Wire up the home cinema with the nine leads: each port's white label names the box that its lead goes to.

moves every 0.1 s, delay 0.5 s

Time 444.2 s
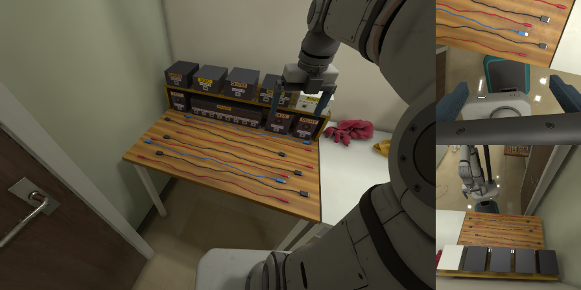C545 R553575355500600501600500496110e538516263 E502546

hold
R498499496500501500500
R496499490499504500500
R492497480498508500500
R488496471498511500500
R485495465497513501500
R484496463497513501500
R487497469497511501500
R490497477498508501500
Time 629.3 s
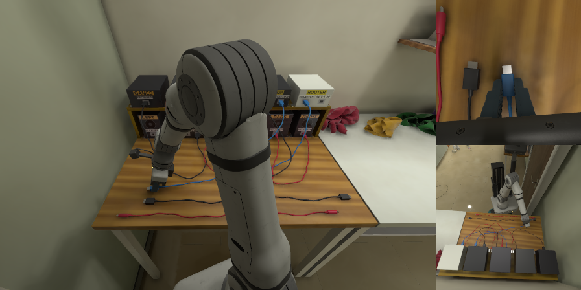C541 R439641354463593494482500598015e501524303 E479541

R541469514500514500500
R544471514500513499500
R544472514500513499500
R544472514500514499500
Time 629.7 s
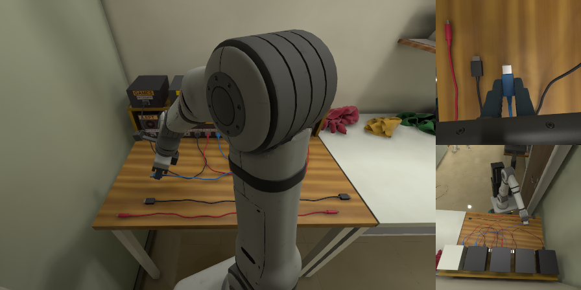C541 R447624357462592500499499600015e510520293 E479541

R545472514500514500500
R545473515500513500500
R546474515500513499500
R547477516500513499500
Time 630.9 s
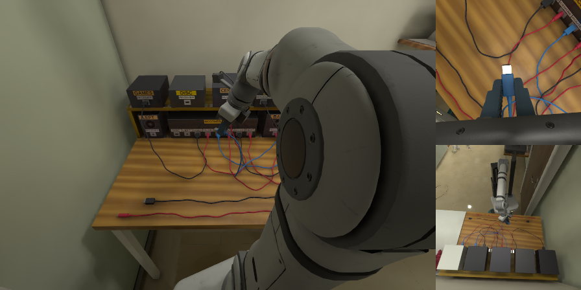C541 R505590374468592522556500583015e522518271 E479541

R553501517500512499500
R553502517501512499500
R554502517501512499500
R554502517500512500500
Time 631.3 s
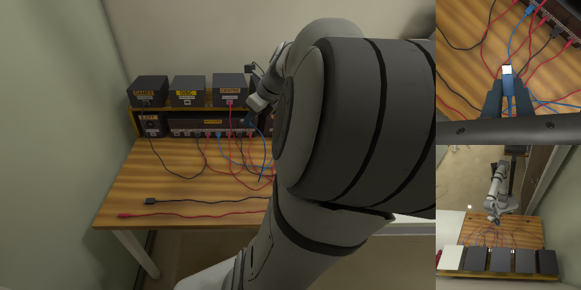C541 R527587381473592527570500571015e522518276 E479541

R553502517500512500500
R553502517500512500500
R553501516500512499500
R553502516500512499500
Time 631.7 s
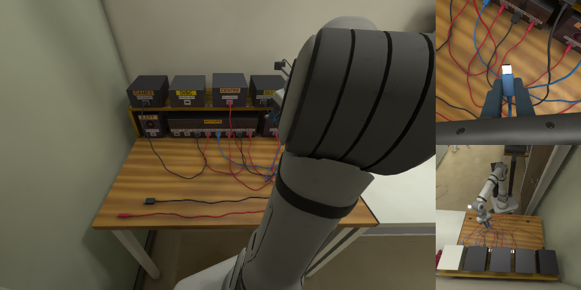C541 R549587388478592532582499558015e525518285 E479541

R553502517500512499500
R553501517501512500500
R552501517501512500500
R549503519500513499500
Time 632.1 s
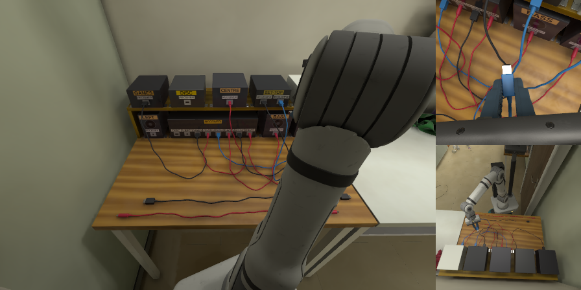C541 R572587395484592535591500542015e533520295 E479541

R544505523500513499500
R532508530500512500500
R520510533501510500500
R509510530501508499500
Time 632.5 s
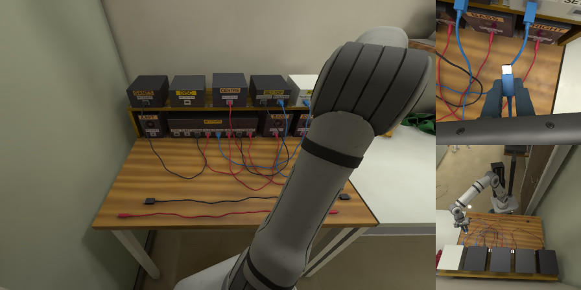C541 R595588402490592537597500526015e544525305 E479541

R502508523500506499500
R500504512
R500501504
hold
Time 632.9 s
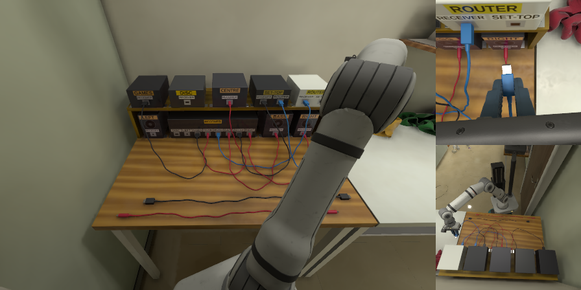C541 R611591413497592538600500508015e555533317 E479541

hold
hold
hold
R499500504
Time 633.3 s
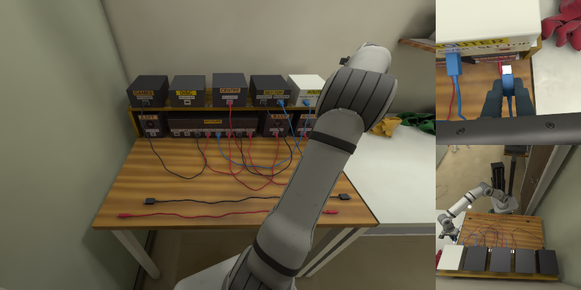C541 R613594421500592538600499501015e558538324 E479541

R499500508
R499500511
R500500512
R500500510
R500500508
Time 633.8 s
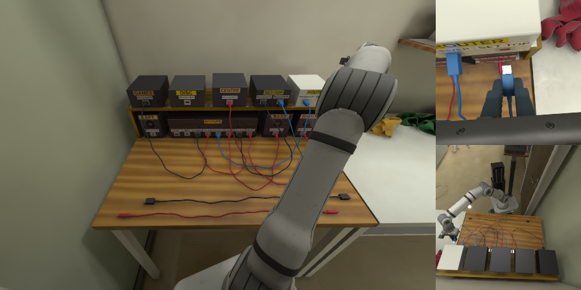C541 R613593421500592538600499501015e558538324 E479541

R500499508501500500500
R500500512
R499500513
R499500513
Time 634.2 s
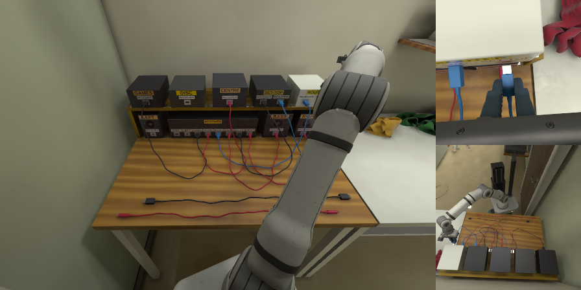C541 R613593426500592538600499501015e559540327 E479541

R499500512
hold
R499500507
R499500504
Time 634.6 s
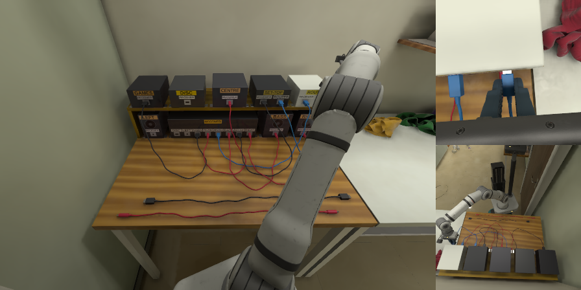C541 R613593429500593538600500501015e560543331 E479541

R500500501
R500500499
hold
hold
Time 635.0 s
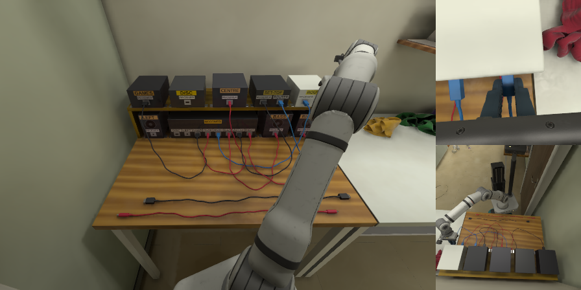C541 R613593430500593537600500501015e560545333 E479541

R499499501
R499499502500500500513
hold
hold
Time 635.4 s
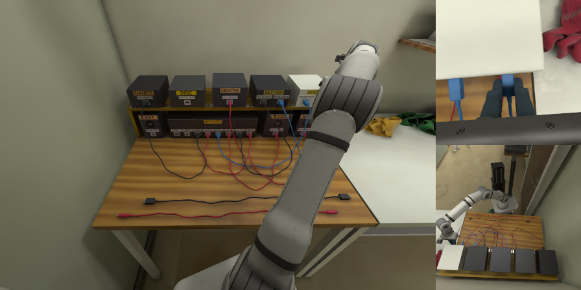C541 R613593429500592539600499501015e560543331 E479541

hold
R501500500
hold
hold
hold
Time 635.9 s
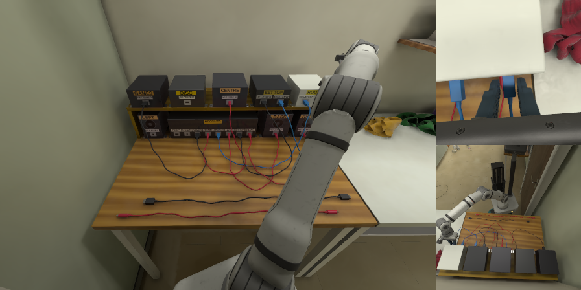C541 R612593430500592539600499501027e560543331 E479541

R500492496
R500484490
R498476481500503500500
R497476473500507500500
R495484466500511500500
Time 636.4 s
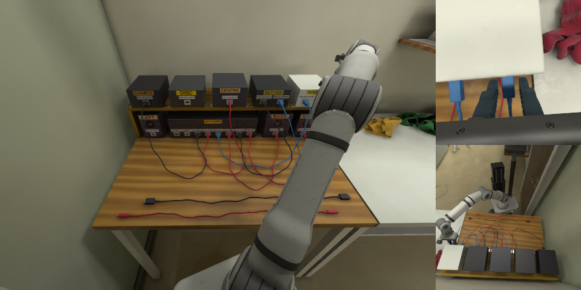C541 R613593430500592539600499501028e560543331 E479541

R494494462500515500496
R492500461499518500500
R491502461499518500500
R491503461500518500500
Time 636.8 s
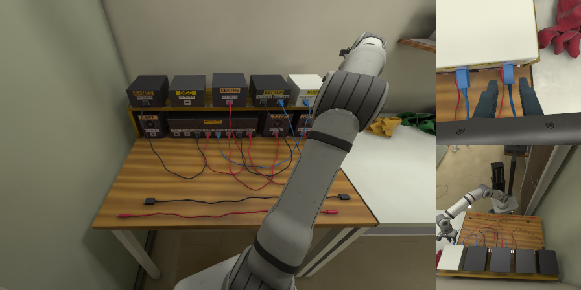C541 R612586424501592539600499498028e558540327 E479541

R492502461500518500500
R492502461499519501500
R492503461499519501500
R492504460499518500500
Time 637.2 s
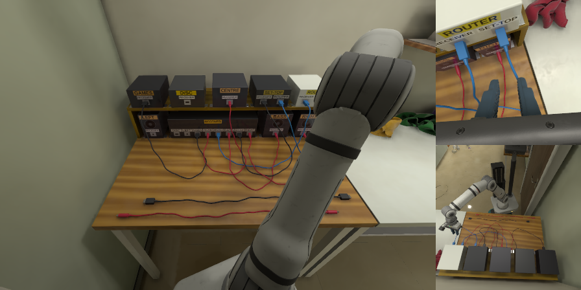C541 R609584408510592538597499475024e550529314 E479541

R491504460500518500500
R491508461500518500500
R491513461499518500500
R492517461499518500500
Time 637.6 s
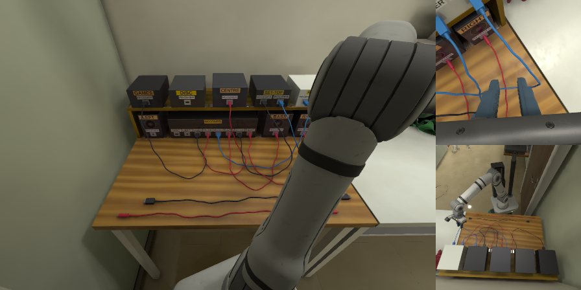C541 R606585392519592534586500450024e540522300 E479541

R492521462500518500500
R491526462500518500500
R491530462499519501500
R492534463499519501500
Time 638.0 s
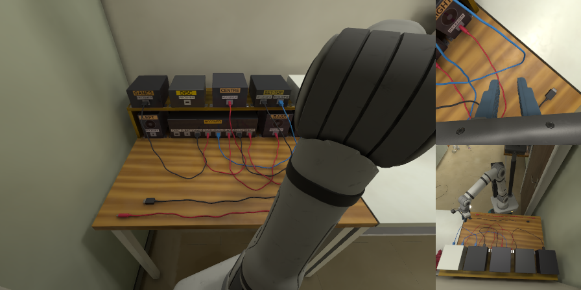C541 R602588375528592528570501429024e531519288 E479541

R492537464499518500500
R491539464500517500500
R491540465500517500500
R492540466500517500500
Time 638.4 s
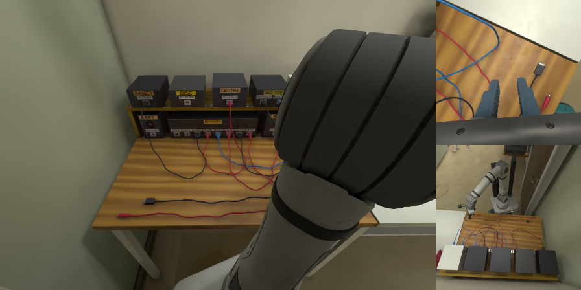C541 R599598359534592520548501412024e524518279 E479541

R493537469499516500500
R494528475500512501500
R496519483500508501500
R497509491500504500500
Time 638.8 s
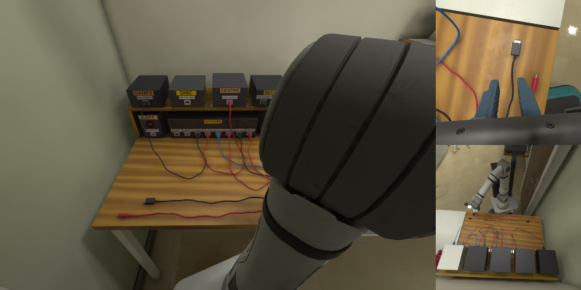C541 R595615343537592510524501403024e520518275 E479541

hold
hold
hold
hold
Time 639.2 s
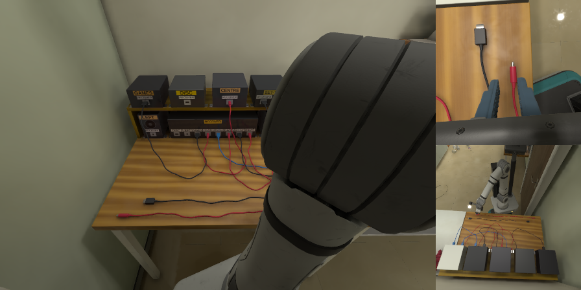C541 R592629331538593503504501400024e521518275 E479541

hold
R505508501
R509517501
R510523501
R507523501
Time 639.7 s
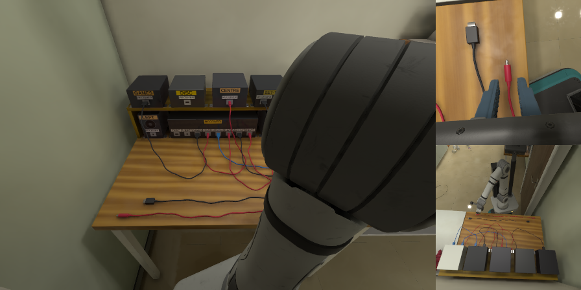C541 R592630330538592502501501400024e521518275 E479541

R504521501
R502517500
R500509500
hold
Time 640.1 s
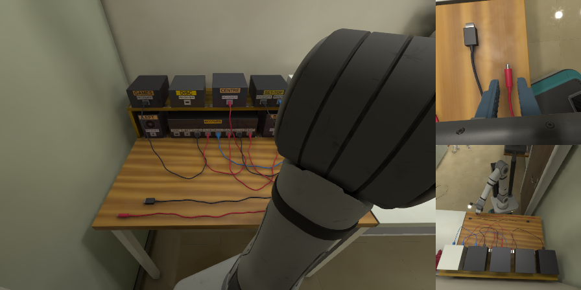C541 R594635330538592501501501400024e524518279 E479541

R500500500
R500500499500500500476
hold
R500499500
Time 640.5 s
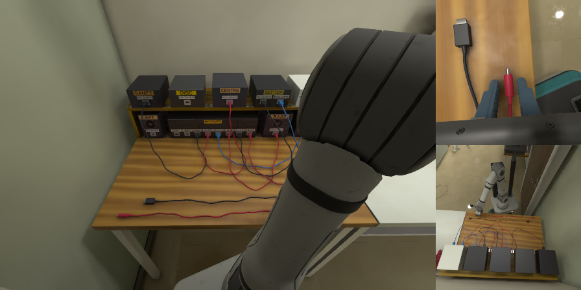C541 R596643330538592501501501400024e531519286 E479541

hold
hold
hold
hold
hold
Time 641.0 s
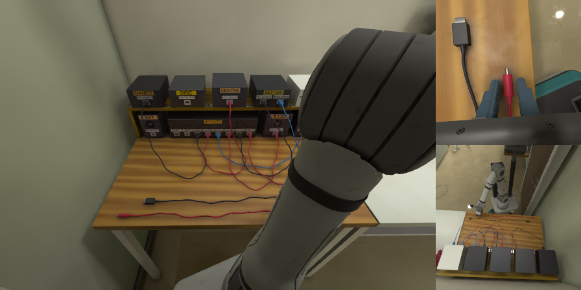C541 R596643330538592502501501400018e532519286 E479541

R497491502500496500500
R494481504500493500500
R491470507500489500500
R488464510500485500500
R486465513500483500500
R485471515500482500500
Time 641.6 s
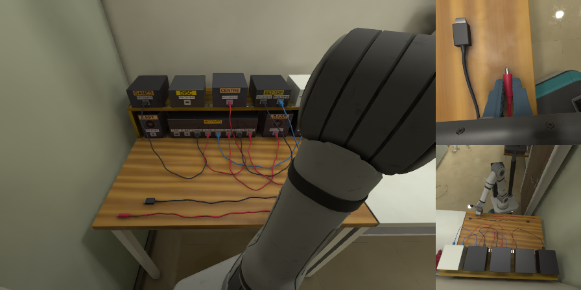C541 R596643330538592502501501400011e531519286 E479541

R486481517500482500500
R486488518500481500500
R485493520500481500500
R485495520500481501500
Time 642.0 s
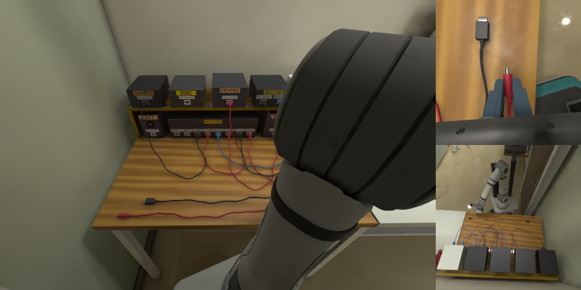C541 R592632333538592507517501401011e522518277 E479541

R483495520500481501500
R480495520500481500500
R473495520500481500500
R466496520500481500500
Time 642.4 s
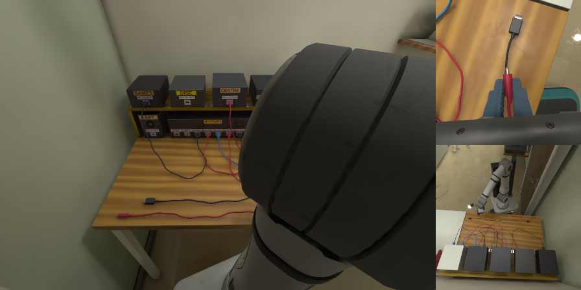C541 R586622340535592517543500410011e517518270 E479541

R457496520501482500500
R450497518501484501500
R446498515500486501500
R445499513500489501500
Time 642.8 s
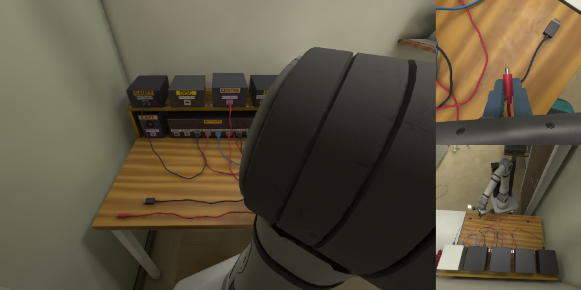C541 R578620349529592525566500425011e516518269 E479541

R444500511500491501500
R444501509500492501500
R444501508500493501500
R444501508500493501500
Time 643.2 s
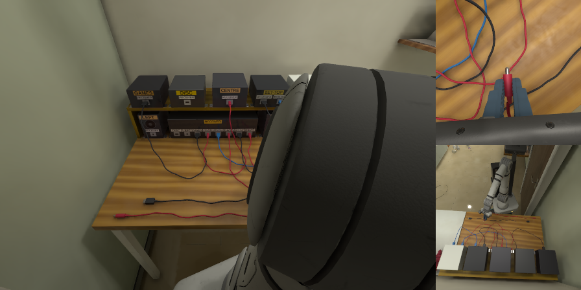C541 R561618357522592532583500445011e516519264 E479541

R444501509500493501500
R444501509500494501500
R444500509500494501500
R444500509500493501500
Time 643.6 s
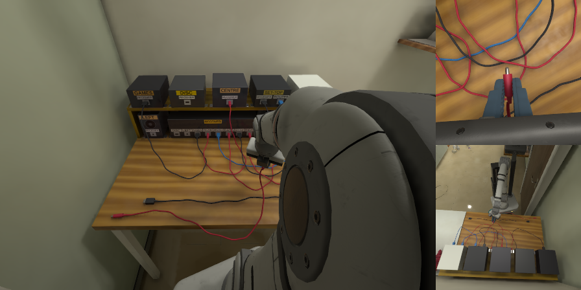C541 R537618362516592535591500458011e520519261 E479541

R444501509500493501500
R444501509500494501500
R445501510500493500500
R446501513500493500500
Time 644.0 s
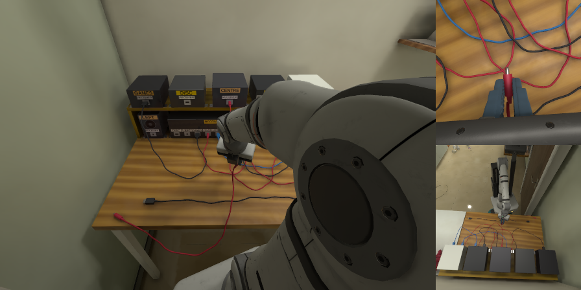C541 R513618365513592537594500467011e524518266 E479541

R449503520500493501500
R454505529500493501500
R464507540500493501500
R475509547500494501500
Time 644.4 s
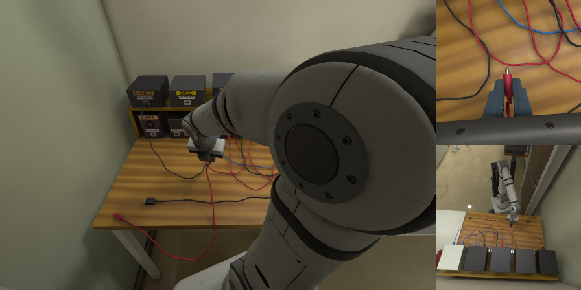C541 R490619369509592538597501476011e522518276 E479541

R487510552501495500500
R495510554501495500500
R499512552501496500500
R500516549501497500500
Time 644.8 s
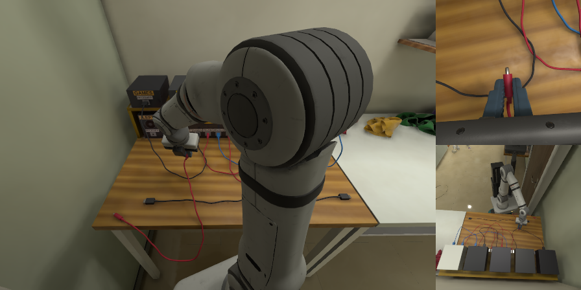C541 R468620377505592538599500487011e512519290 E479541

R500521542501497500500
R501524535500497500500
R501522525
R501518516
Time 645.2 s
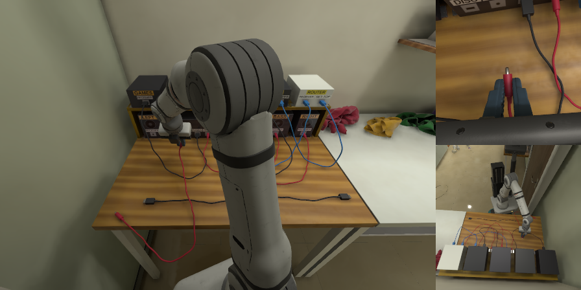C541 R461624398501592538600500496011e503525307 E479541

R500510507
hold
R500499500
hold
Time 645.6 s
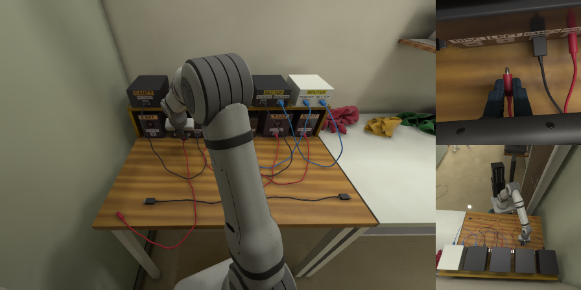C541 R460632416500592538600500500011e498532322 E479541

hold
R500501503
R500501507
R501501509
